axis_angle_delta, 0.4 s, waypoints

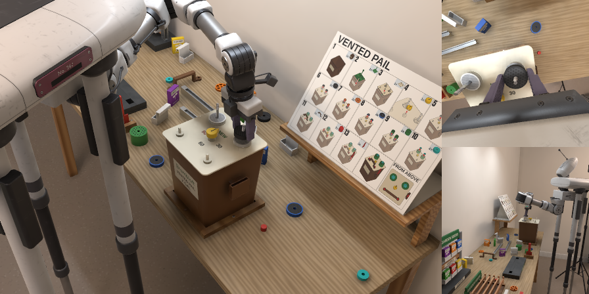R 429 -331 283, 11 -5 -99, -42 -91 0, 48. Base. Camera -512 -776 1117, 67 36 -65, 49 -87 1

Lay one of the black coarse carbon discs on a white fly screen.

position: 0.0 0.0 -1.7; rotation: -0.62 0.51 -0.59 0.1; gripper: 4.6
